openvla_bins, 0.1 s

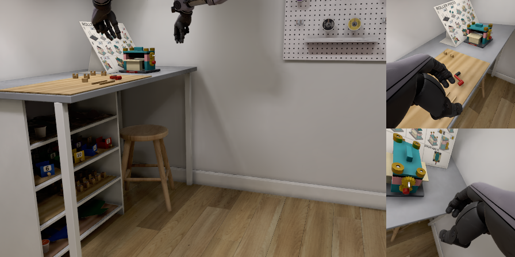R -67 -463 1976, 4 98 22, -38 -18 91, 36, tips 15 22 124, 23 72 125, 5 72 125, -11 40 67, -27 37 60. L -306 -366 1481, 37 82 44, 59 16 -79, 42, tips 15 -19 125, 23 -76 126, 5 -76 125, -11 -40 66, -27 -38 59. Base. Camera 998, -1 -97 -24

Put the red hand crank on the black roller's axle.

128 128 128 128 128 128 96 128 128 128 128 128 128 128 128 128 128 128 128 128 128 128 128 128 128 128 128 128 112 128 128 128 128 128 128 128 128 128 128 128 128 128 128 128 123 146 140
